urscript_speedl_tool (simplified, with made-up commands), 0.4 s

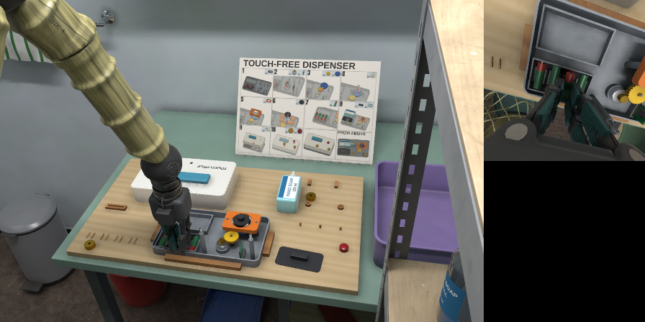R -215 805 791, 0 100 0, 97 0 -24, 14. Base. Camera 866, -5 59 80, 100 8 0

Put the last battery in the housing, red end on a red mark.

speedl(in_tool([0.001, 0.001, 0.000, 0.01, -0.01, 0.00]), a=5)
rq_move(201)
set_base([0.000, 0.000, 0.000])
